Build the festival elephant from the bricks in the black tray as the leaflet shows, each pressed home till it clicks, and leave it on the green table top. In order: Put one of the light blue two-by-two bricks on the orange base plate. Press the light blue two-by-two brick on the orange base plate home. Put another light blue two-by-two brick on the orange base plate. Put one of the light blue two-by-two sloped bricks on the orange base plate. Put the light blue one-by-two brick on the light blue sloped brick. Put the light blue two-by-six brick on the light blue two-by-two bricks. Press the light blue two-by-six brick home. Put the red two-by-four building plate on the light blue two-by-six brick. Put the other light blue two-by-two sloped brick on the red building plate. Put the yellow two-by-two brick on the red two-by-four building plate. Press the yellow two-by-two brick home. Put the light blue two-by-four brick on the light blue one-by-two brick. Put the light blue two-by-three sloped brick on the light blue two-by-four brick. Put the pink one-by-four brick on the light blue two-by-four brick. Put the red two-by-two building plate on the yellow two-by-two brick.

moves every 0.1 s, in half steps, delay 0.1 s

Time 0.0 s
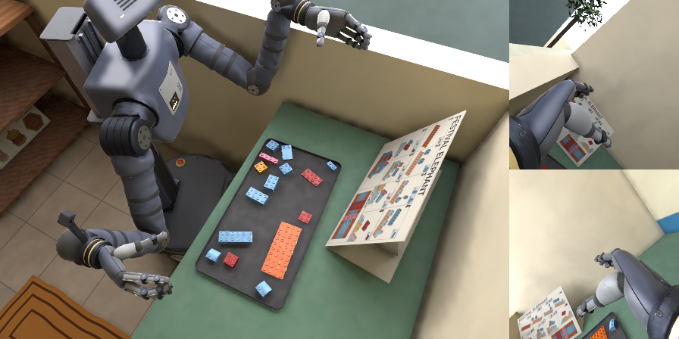C559 R443676306597506524524471407096t515488623i521606624m504606625r487607622l472604602e409753347 L546644428516501401401495484096t515512623i521394624m504394625r487393622l472396602e491721474

hold
R500496500 L500496500
R500486500e500486500 L500486500e500486500
R500474500e500472503 L500474500e500474500
R499462501e500462503 L499460501e500462500
R499452501e497456494 L499452501e503452500
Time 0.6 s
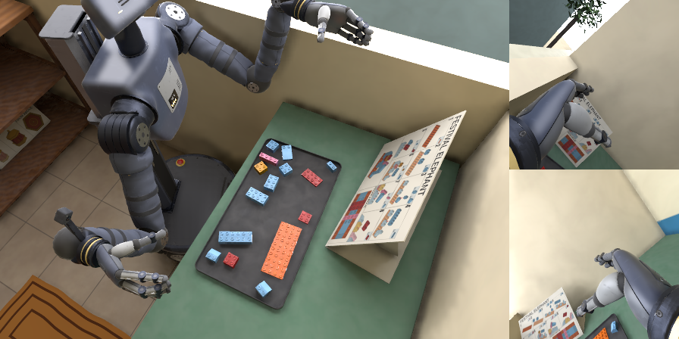C559 R443670306597505524524471407096t515488623i521606624m504606625r487607622l472604602e409748347 L546639428516501401401495484096t515512623i521394624m504394625r487393622l472396602e491715474

R500448500e498452490 L500448500e504450498
R501454499e500456494 L500454500e503454500
R500458500e500458500 L500458500e500458500
R500458500e499458501 L500460500e500458500
R499458501e500458500 L500458500e500458500
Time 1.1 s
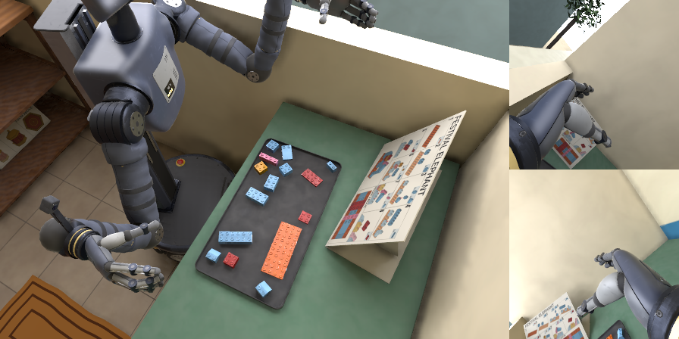C559 R443658306597506524524471407096t515488623i521606624m504606625r487607622l472604602e409736345 L546626428516501401401495484096t515512623i521394624m504394625r487393622l472396602e492703473

R500458500e500460500 L500458500e500458500
R500458500e501458501 L500458500e500460500
R500458500e501458501 L500458500e500458500
R500458500e501458501 L499458501e500458500
R500458500e500458500 L499458501e500458500
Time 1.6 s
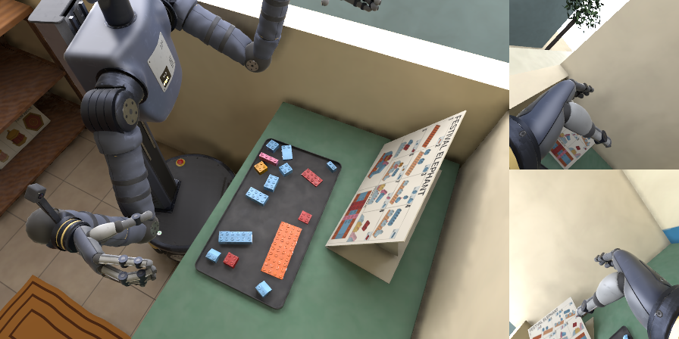C559 R443647306597506524524471407096t515488623i521606624m504606625r487607622l472604602e409725345 L546615427516501401401495484096t515512623i521394624m504394625r487393622l472396602e492692473

R500458500e500458500 L500460500e500460500
R500462500e502462504 L500464500e497462500
R500472500e503466514 L501472501e494470500
R500486500e503480511 L501484501e496482502
hold
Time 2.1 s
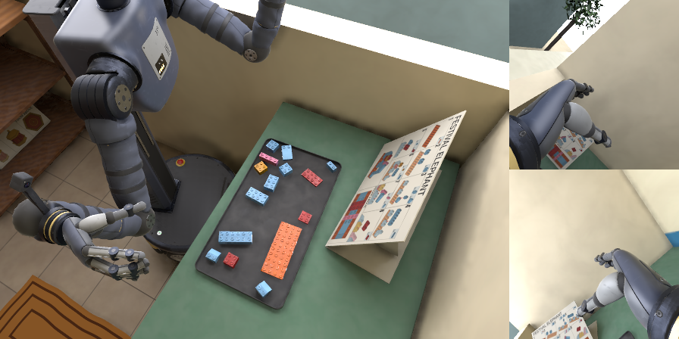C559 R443638306597506524524471407096t515488623i521606624m504606625r487607622l472604602e409716347 L546606428516501401401495484096t515512623i521394624m504394625r487393622l472396602e491683474

hold
hold
hold
hold
Rm500498500
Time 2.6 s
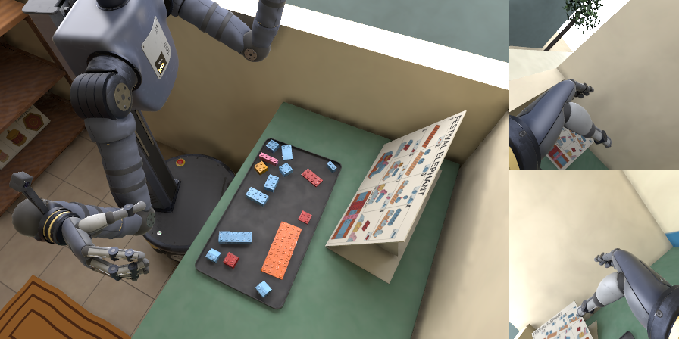C559 R443638306597506524524471407096t515488623i521606624m504606625r487607622l472604602e409716347 L546607428516501401401495484096t515512623i521394624m504394625r487393622l472396602e491683474

Ri498500500m500481499r500489501l500498501
Ri496500500m500456485r500458494l502476507
Ri495500500m502444462r502436467l506446496
Rm502458456r503448447l507438468
Ri498500500m502481468r502475456l504461454
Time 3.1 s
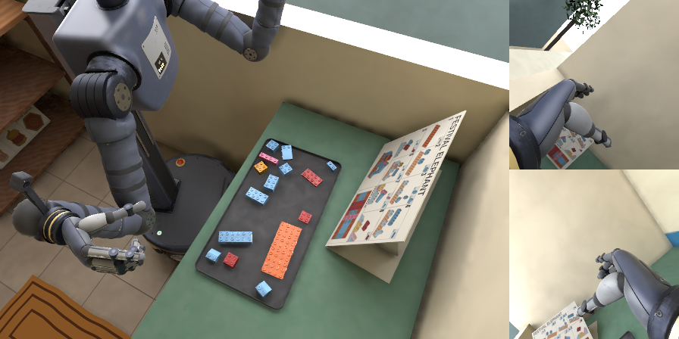C559 R443638306597506524524471407074t515488623i516605624m505548592r489543592l477551599e409716347 L546607428516501401401495484096t515512623i521394624m504394625r487393622l472396602e491683474

Rl502488462
Rm500499493
Rm500500495r500501495l501500494
R501500501r500500498l500500498
R506500503499498501500r500500498l500500499
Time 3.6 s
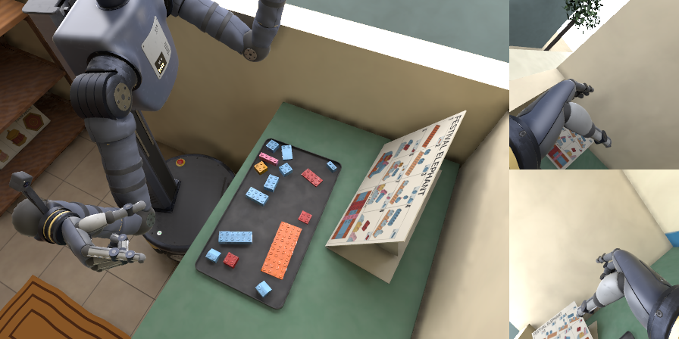C559 R444638306597506524524471407072t515488623i516605624m506544575r490540568l479539560e409716347 L546607428516501401401495484096t515512623i521394624m504394625r487393622l472396602e491683474

R516502504499496504500r500500498
R527502506496496507500r500500498
R539504508495494509500r500501499e508496494
R547508514493492513500r500501499e512496492 L500500500
R557510517491490516500e510494493
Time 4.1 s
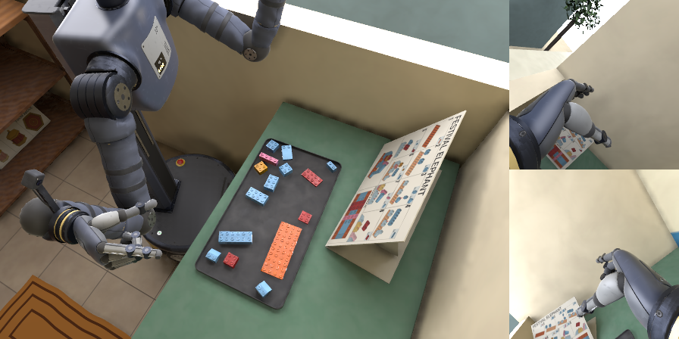C559 R452640308595514528531469410072t515488623i516605624m506544574r490540567l479539560e411715346 L546607428516501401401495484096t515512623i521394624m504394625r487393622l472396602e491683474

R565512521489488517500e508492491
R572514528488486519500e509492490
R577520535485484522500e511492488
R581524542483482525500e514490488
R583528546481482526500e514490488
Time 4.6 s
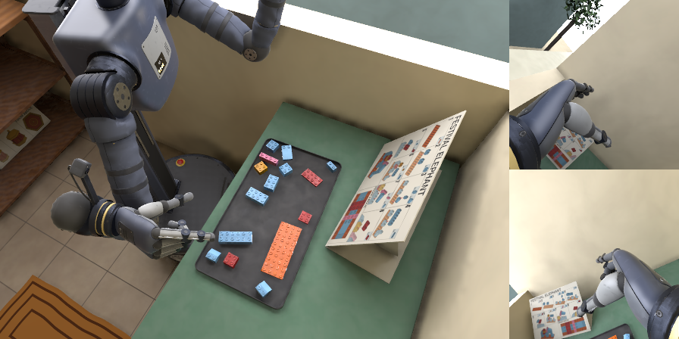C559 R471645316585535538549467420072t515488623i516605624m506544574r490540566l479539560e414713343 L546607428516501401401495484096t515512623i521394624m504394625r487393622l472396602e491683474

R583532554479482526500e514490488
R582538562477480528500e515490489
R577542567474478528500e516490488
R572548572472476528500e515490489
R567554575470476527500e515490489
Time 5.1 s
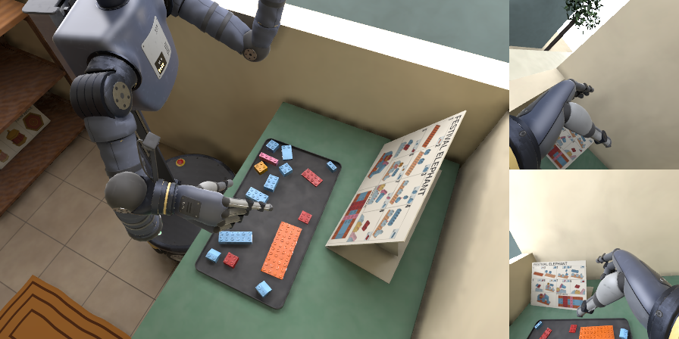C559 R491657333565564542572466439072t515488623i516605624m506544574r490540566l479539560e418711340 L546607428516501401401495484096t515512623i521394624m504394625r487393622l472396602e491683474

R560558579470476527500e514490491
R550562581467476527500e514490491
R542564579466476526500e514490491
R533566576467474524500e512490492
R523568575468474523500e512490492
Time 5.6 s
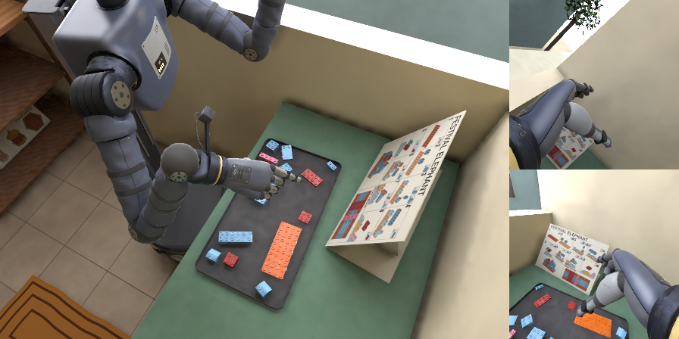C559 R503675354538588530590472468072t515488623i516605624m506544574r490540566l479539560e421708338 L546607428516501401401495484096t515512623i521394624m504394625r487393622l472396602e491683474

R516568572468474523500e510492493
R507568566468476520500e510492493
R501566561470476518500e507492493
R495562555472478515500e507494495
R492556547475478515500e507494495
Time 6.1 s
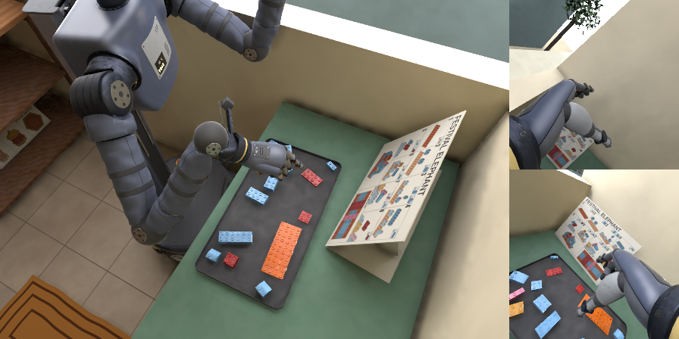C559 R504693370516598509599484495072t515488623i516605624m506544574r490540566l479539560e424706336 L546607428516501401401495484096t515512623i521394624m504394625r487393622l472396602e491683474

R489554542477480514500e504494496
R486548536478482512500e504494496
R484542532482484511500e501496496
R486536525485486508500e501496496
R488530519486488506500e501498496
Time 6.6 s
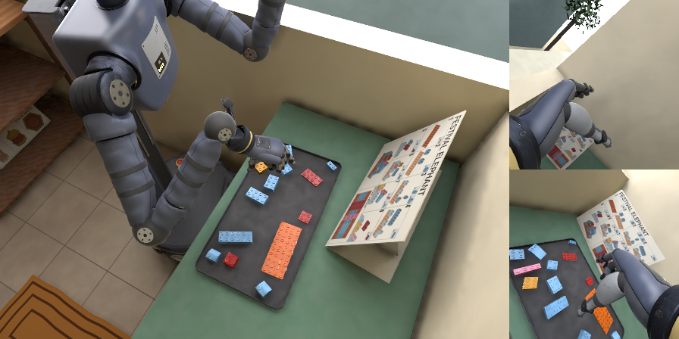C559 R500706379505600492599496513072t515488623i516605624m506544574r490540566l479539560e425704335 L546607428516501401401495484096t515512623i521394624m504394625r487393622l472396602e491683474

R489524515489490506500e503498497
R492516512493492505500
R495510506
R497504503499498501500
hold
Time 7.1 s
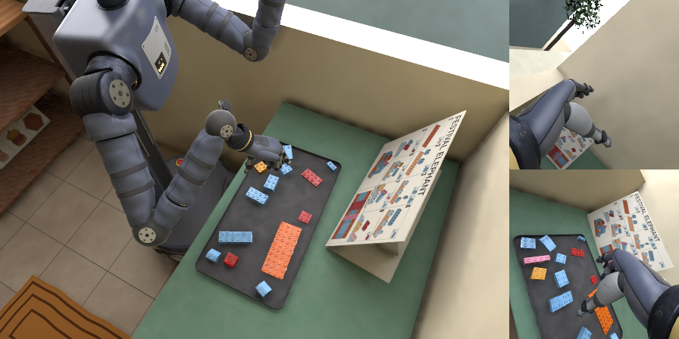C559 R498710381503599486598500519072t515488623i516605624m506544574r490540566l479539560e425704334 L546607428516501401401495484096t515512623i521394624m504394625r487393622l472396602e491683474

hold
hold
R505500507499498499500t500506502i499494502
R511502515t500512501i500489501
R514508521493494499500i500488501
R515514522490492499500t500511500i500489500
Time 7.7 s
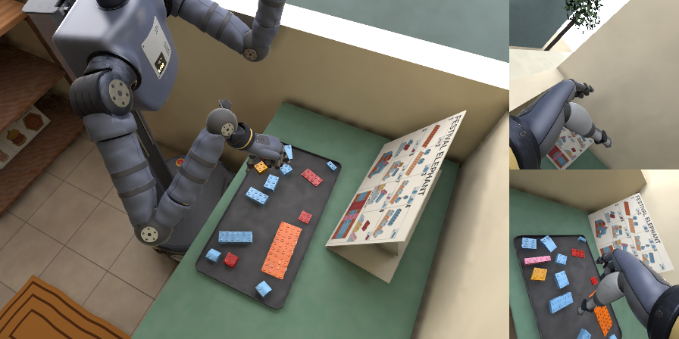C559 R499710383503599485598500521059t515496625i515596626m506544574r490540566l479539560e428705336 L546607428516501401401495484096t515512623i521394624m504394625r487393622l472396602e491683474

R515518525489490498500t500510500i500489500
R515520525490488496500t500513500i500488500
R515522525488488495500t500512500i500488500
R515526525487488496500t500511500i500495500
R517526526487488496500t500503500i500495500
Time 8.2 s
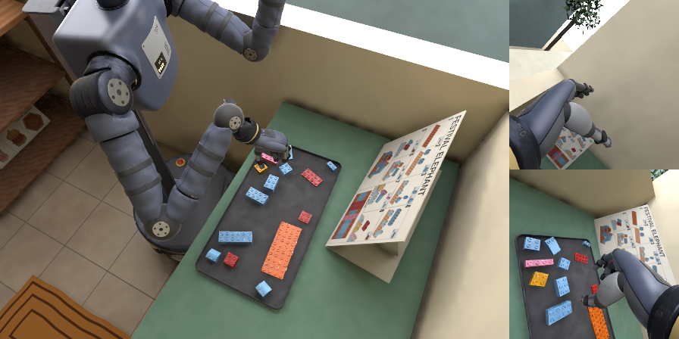C559 R504716389508596474595500530034t515513624i515579625m506544574r490540566l479539560e432706340 L546607428516501401401495484096t515512623i521394624m504394625r487393622l472396602e491683474

R515526525488488495500t500502500
R514526523487488493500t500498500i500499500
R512528522487488493500t500505499i500494499m500500499l500500499
R514528521488486495500t500502500i500499500m501500500l501500500
R512530519488486495500t500505499i500495499
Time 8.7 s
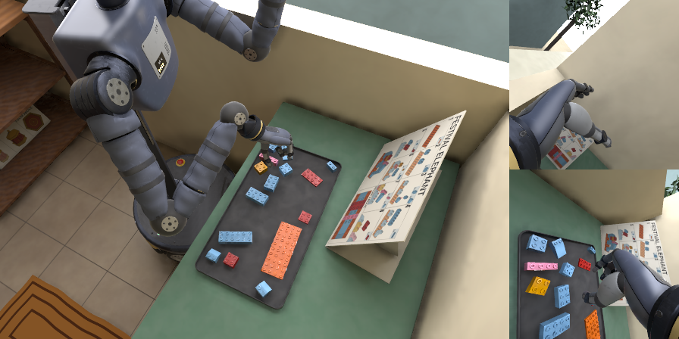C559 R508723395516592464591500541027t515517624i515574625m506544574r490540566l478539559e434708343 L546607428516501401401495484096t515512623i521394624m504394625r487393622l472396602e491683474

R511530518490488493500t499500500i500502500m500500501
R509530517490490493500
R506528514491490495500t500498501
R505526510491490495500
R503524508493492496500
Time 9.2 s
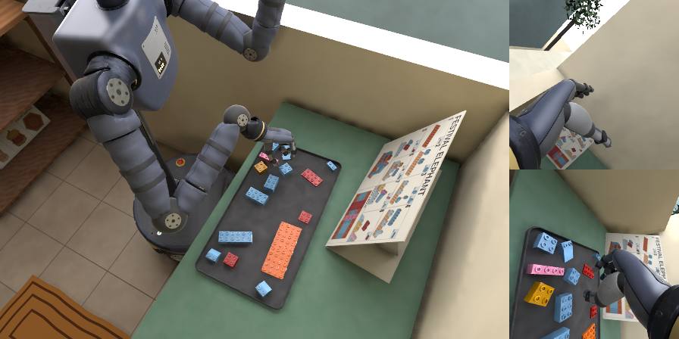C559 R511730399524587458586500550027t515518624i515575625m506544574r490540566l479539560e433710345 L546607428516501401401495484096t515512623i521394624m504394625r487393622l472396602e491683474

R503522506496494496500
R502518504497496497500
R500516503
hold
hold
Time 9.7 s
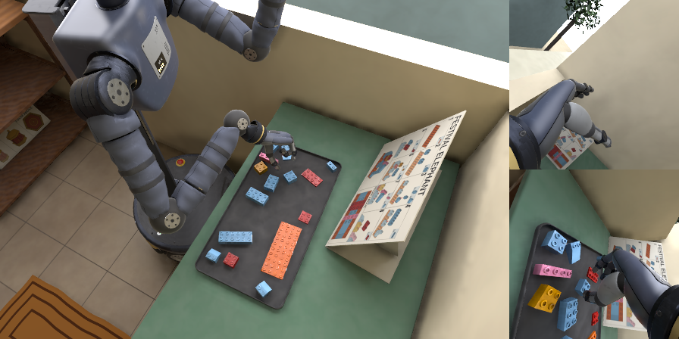C559 R512735400528585456584500554027t515518625i515575625m506544575r490540566l479539560e431710345 L546607428516501401401495484096t515512623i521394624m504394625r487393622l472396602e491683474

hold
R508494483499496499500
R513490465499492499500
R518492451500490500500
R519500450500490500500
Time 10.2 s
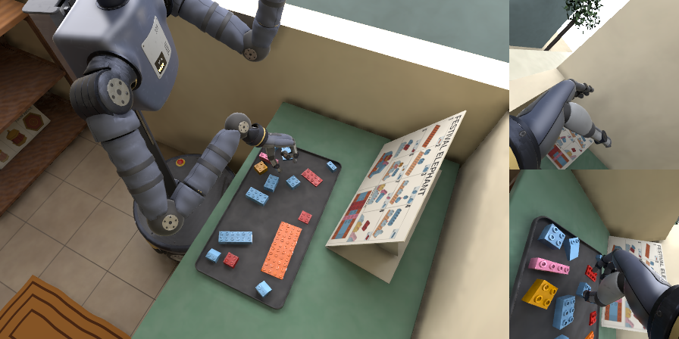C559 R513734396530585456582500557027t515518625i515575625m506544575r490540566l479539560e430707340 L546607428516501401401495484096t515512623i521394624m504394625r487393622l472396602e491683474

R517506458500492500500
R512508473500494500500
R505506486
R501502496
R500500500
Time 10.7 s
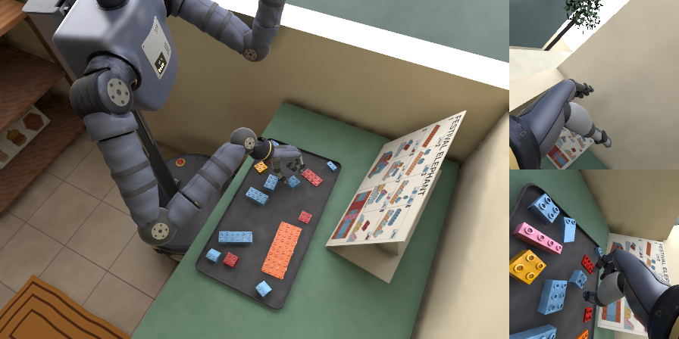C559 R517735388533585458579500561027t515518625i515575625m506544575r490540566l479539560e428703335 L546607428516501401401495484096t515512623i521394624m504394625r487393622l472396602e491683474

hold
R500502500
R500512500
R500524503
R500530503501500499500
R500530500
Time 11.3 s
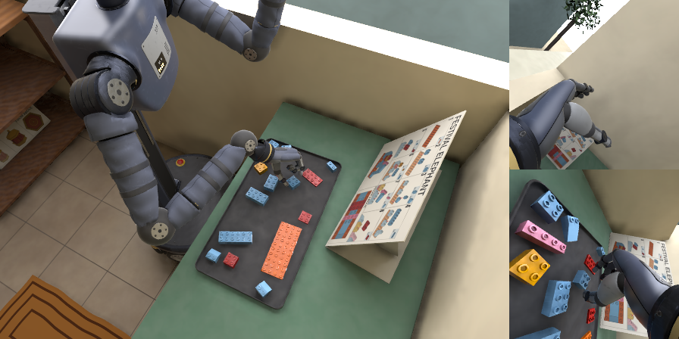C559 R517739388533585458579500561027t515518625i515575625m506544575r490540566l479539560e427704335 L546607428516501401401495484096t515512623i521394624m504394625r487393622l472396602e491683474

R500524500
R500518500
hold
hold
hold
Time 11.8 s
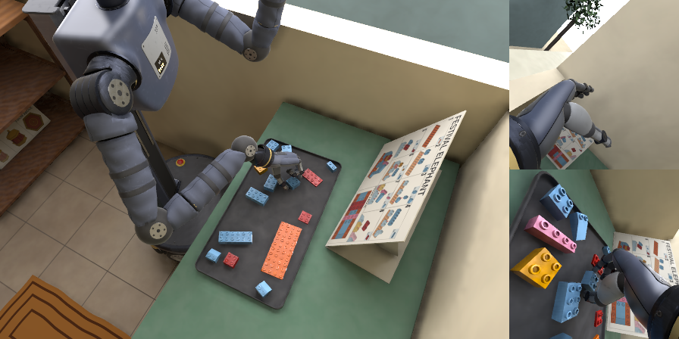C559 R517743388533585458579499561027t515518625i515575625m506544575r490540566l479539560e426705336 L546607428516501401401495484096t515512623i521394624m504394625r487393622l472396602e491683474

R500500500t500507499i500496500
hold
Rt500506500
Rt500504500i500496500
Rt500503500
Rt500504500i500497500
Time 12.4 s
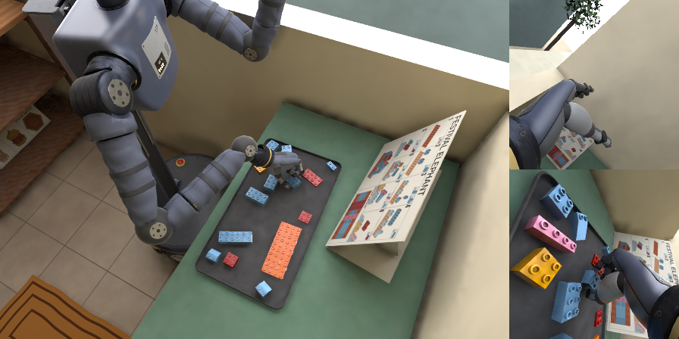C559 R517743388533585458579499561016t515526624i516570625m506544574r490540566l479539560e426705336 L546607428516501401401495484096t515512623i521394624m504394625r487393622l472396602e491683474

Rt500499500i500501500
Rt501511498i501490498m500500498r500500499l500500499
Rt502522492i503478493m500500497r500500497l500500497
Rt503531488i504470489m500500497
R500492500m500500497r500500497l501500497
R500480500t503529489i504470489m500500497r500500497l501501497
R498468490500506500500m500500497
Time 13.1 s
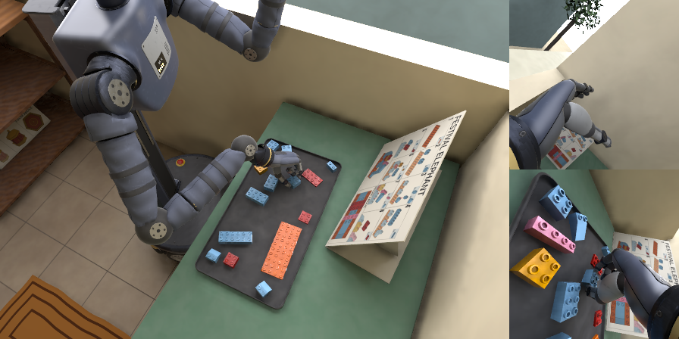C559 R517742388533585458579499561012t515529624i519569625m506544570r490540562l479539556e427705336 L546607428516501401401495484096t515512623i521394624m504394625r487393622l472396602e491683474

R493464469500516500500i501470488m500500497r500500497l500500498e502486486
R492468452500526500500t508529489m500500497r500501497l500500498
R492478441500534500500t512528489i490473488m500500497l500500498
R490486440500538500500t516527489i487473487m500500497r500501497l500501498
R489490438499538501500t518527489i489471486m500500497
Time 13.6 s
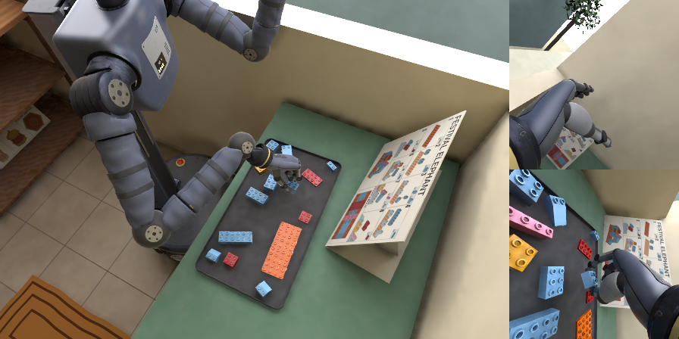C559 R515735375522585452592499540011t509530623i521567625m506544565r490541558l479540552e425703333 L546607428516501401401495484096t515512623i521394624m504394625r487393622l472396602e491683474

R490494440499538501500t517530488i499471488m500501498r500501498l500501499
R490494440497538500500t509532487i503473489m500501498l500501499
R489498438500538500500t500532487i504474490r499501499
R490498437500538500500t495530488r499501499
R490500437499538501500
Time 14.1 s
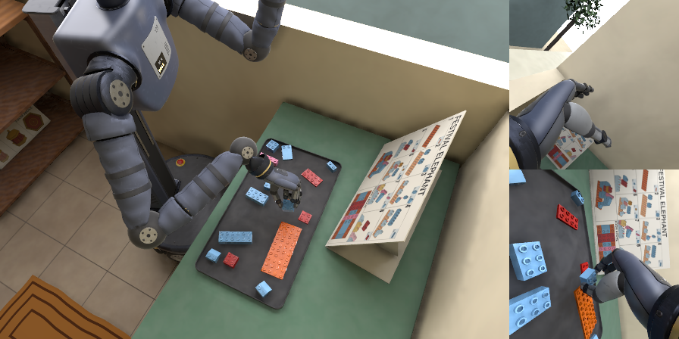C559 R511733358504585448600499506012t526529624i515567625m506545563r490542556l478541551e423703333 L546607428516501401401495484096t515512623i521394624m504394625r487393622l472396602e491683474

R492500438499538501500t494529488i505472489
R492504438499538499500
R490506437499538499500e501498499
R489508438499536501500e503496497
R490510442499532501500t496529488r500501500
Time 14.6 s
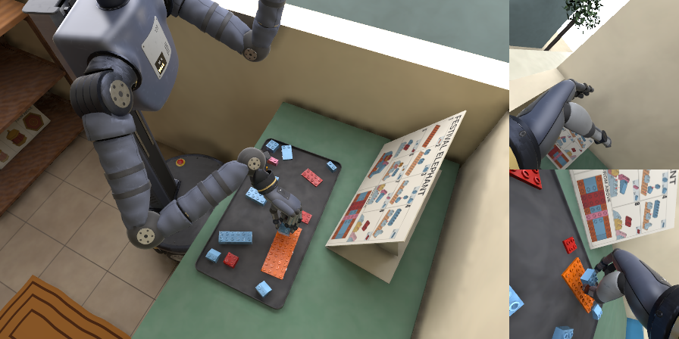C559 R508735342485585449596500472013t521529624i515568625m506545563r490543556l478542551e422703333 L546607428516501401401495484096t515512623i521394624m504394625r487393622l472396602e491683474

R494516454500524500500
R494524471500514500500
R497522486
hold
hold
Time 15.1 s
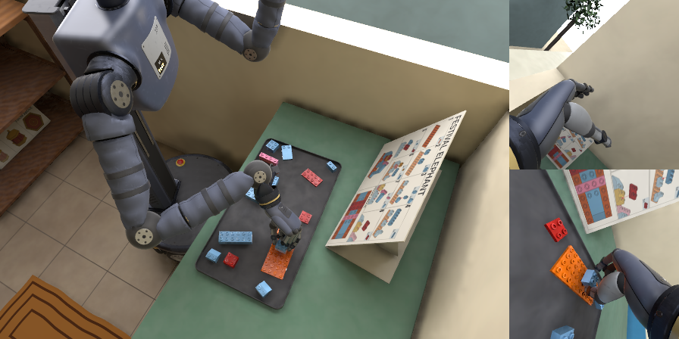C559 R506739334479585451592500460013t516528624i515568625m506545563r490543556l478542551e421704333 L546607428516501401401495484096t515512623i521394624m504394625r487393622l472396602e491683474

R500498500
hold
hold
R500504500494498503500
R499506499492494506500
R500508500
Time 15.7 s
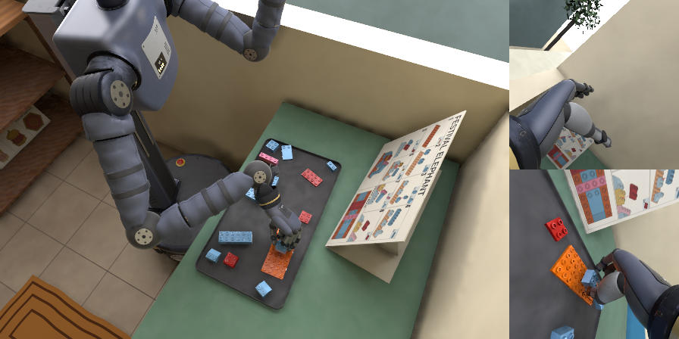C559 R506739334479583449592500461013t516528624i515568625m506545563r490543556l478542551e422704333 L546607428516501401401495484096t515512623i521394624m504394625r487393622l472396602e491683474

R499508501497498503500
R499510501
R500508500
hold
R500502500
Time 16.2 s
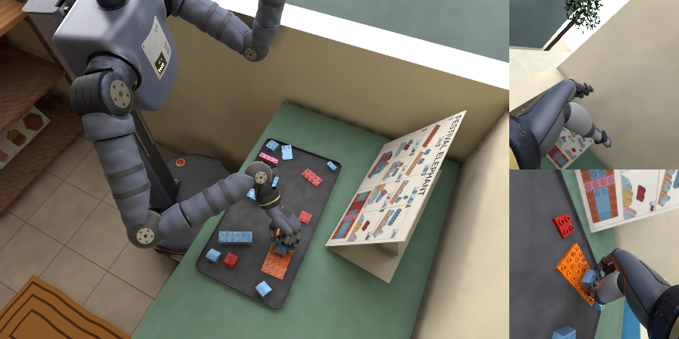C559 R506741334478582447593501463013t516528624i515568625m506545563r490543556l478542551e422704333 L546607428516501401401495484096t515512623i521394624m504394625r487393622l472396602e491683474

Rt501530489i505470488
hold
hold
R500508500
R499510499t508529489
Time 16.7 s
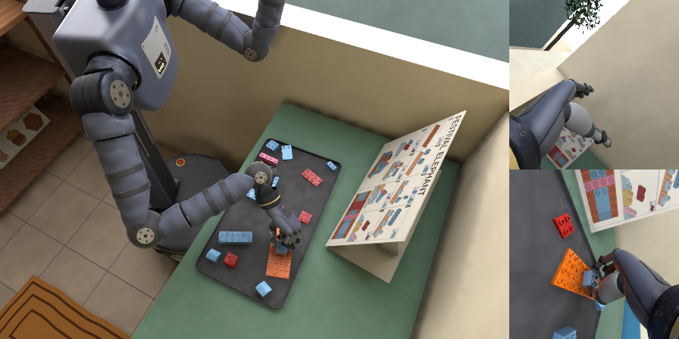C559 R506741334478582447593501463012t509529623i521567625m506545563r490543556l478542551e422704333 L546607428516501401401495484096t515512623i521394624m504394625r487393622l472396602e491683474

R497516497500498500500
R498520496t511529489
R497524494
R497526494t513530489i500472489
R497526494t509530489i500473489
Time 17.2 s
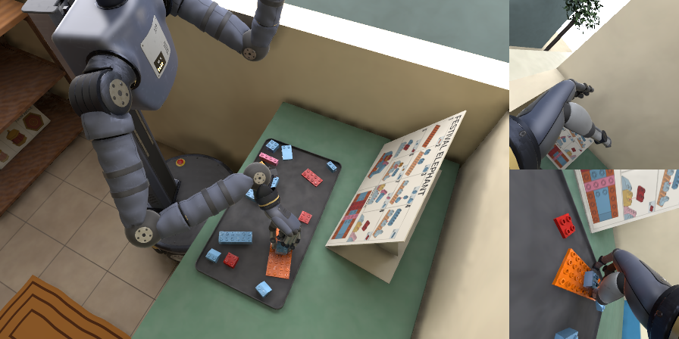C559 R506742334480582446593499464013t509527624i519566625m506545563r490543556l478542551e421704334 L545606428516501401401495484096t515512623i521394624m504394625r487393622l472396602e491683474

hold
hold
hold
R499514507i491478491
R498498511
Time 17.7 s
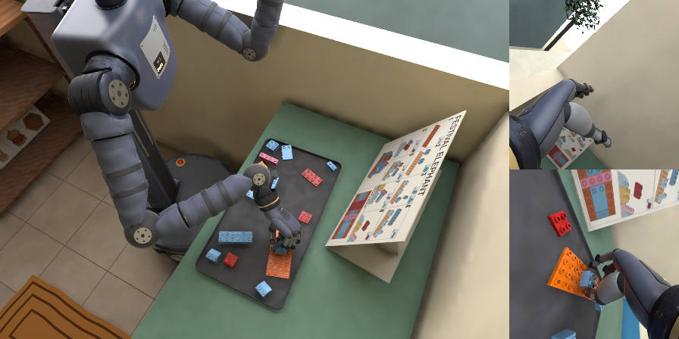C559 R506741333480582446593498462014t514525624i527564624m506545563r490543556l478542551e421704333 L545606428516501401401495484096t515512623i521394624m504394625r487393622l472396602e491683474

R499486507
R502470504t508531489i502472488
R507456525500492500500
R514446550500484500500t504531489i505471488
R520454576501474501500
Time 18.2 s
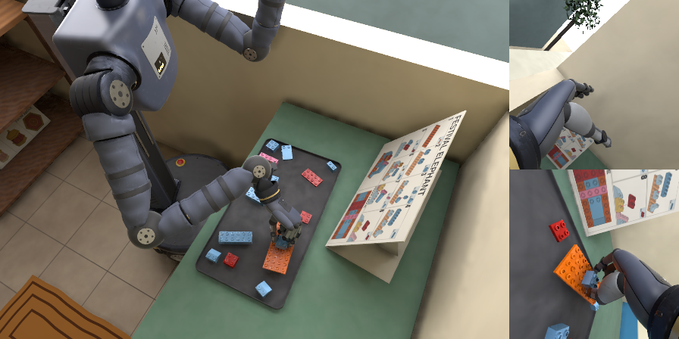C559 R508733339482582445595500469014t514526624i517566625m506545563r490543556l478542551e424704333 L546606428516501401401495484096t515512623i521394624m504394625r487393622l472396602e491683474

R525466591501466501500e533502514
R525478597500462500500e533504517
R527484598500462500500e534506523
R526488599500460500500
R527490601500460500500
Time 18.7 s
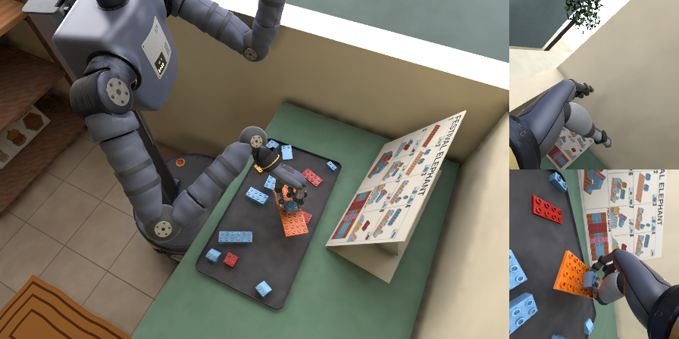C559 R515727365501582442600501502012t508528623i521566625m506545563r490543556l478542551e433705339 L546606428516501401401495484096t515512623i521394624m504394625r487393622l472396602e491683474

R526496599500462500500
R527498598501462501500
R527500598503460500500
R527502598501460499500
R525506597500462500500
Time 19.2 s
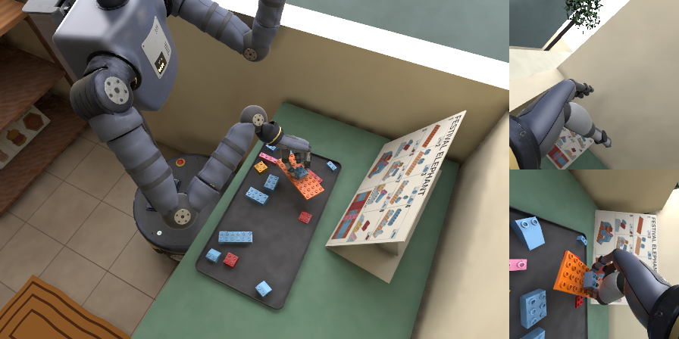C559 R523727391521582446593501538012t508528623i521566625m506545563r490543556l478542551e442707348 L546607428516501401401495484096t515512623i521394624m504394625r487393622l472396602e491683474

R525508597500462500500e535498530
R528512596501460499500
R527514595503460500500
R525520594503460500500
R525528591501462499500t508528490
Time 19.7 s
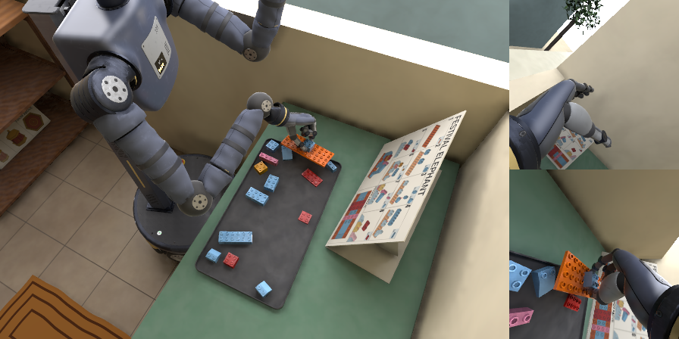C559 R531730417538582457573501568012t508528623i521566625m506545563r490543556l478542551e451707358 L546607428516501401401495484096t515512623i521394624m504394625r487393622l472396602e491683474

R523542578500470500500
R518550560501478501500
R510546534
R502538510
R499522499501500499500
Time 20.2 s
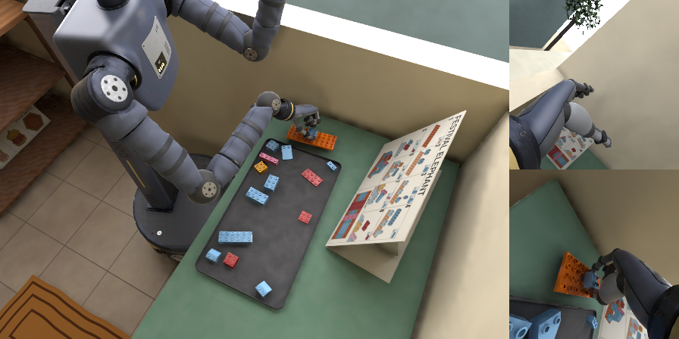C559 R535741431544582464561501579012t507528623i521565625m506545563r490543556l478542551e453708365 L546607428516501401401495484096t515512623i521394624m504394625r487393622l472396602e491683474

hold
R500502500
hold
hold
Rt510528491i499471487
